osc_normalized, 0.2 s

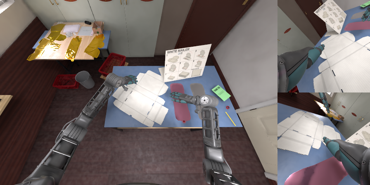R 466 -330 875, -9 0 -100, 75 66 -7, 28, tips 55 104 74, 26 141 101, 5 153 102, -18 145 97. L 597 79 920, -7 0 -100, -85 52 6, 29, tips 55 -104 74, 26 -141 100, 5 -153 102, -18 -145 97. Base. Head 0 64. Camera 222 0 1586, 44 0 -90, 0 -100 0

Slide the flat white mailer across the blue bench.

[0.000, 0.000, 0.000, 0.000, 0.000, 0.000, 0.42, 0.000, 0.000, 0.000, 0.000, 0.000, 0.000, 0.000, 0.000, 0.000, 0.000, 0.000, 0.000, 0.193, 0.128, -0.127, 0.001, 0.004, -0.138, 0.41, 0.000, 0.000, 0.000, 0.000, 0.000, 0.000, 0.000, 0.000, 0.000, 0.000, 0.000, 0.000, 0.000, 0.000, 0.000, 0.000, 0.000]
